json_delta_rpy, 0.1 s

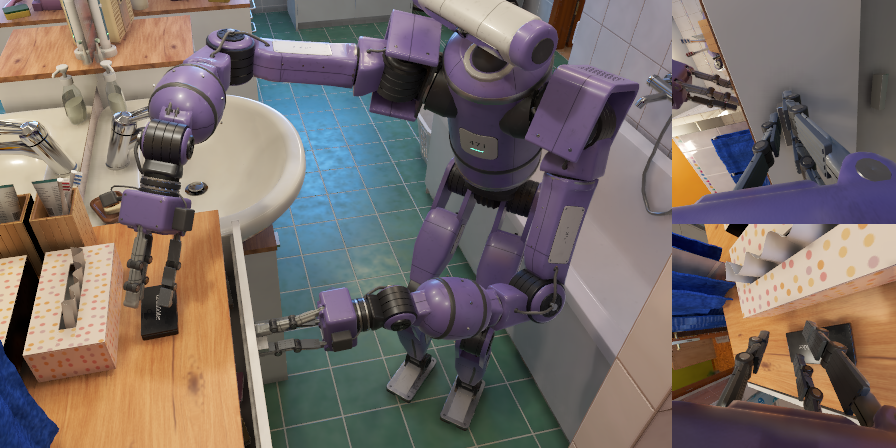R 790 -307 241, 62 17 -77, -74 -20 -64, 45. L 665 -162 96, 69 -73 -4, -3 3 -100, 10. Camera 1170 296 948, -64 -39 -66, -52 85 0

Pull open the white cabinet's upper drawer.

{"left": {"position": {"x": -13.2, "y": 13.6, "z": -1.0}, "grip": 0.00}}
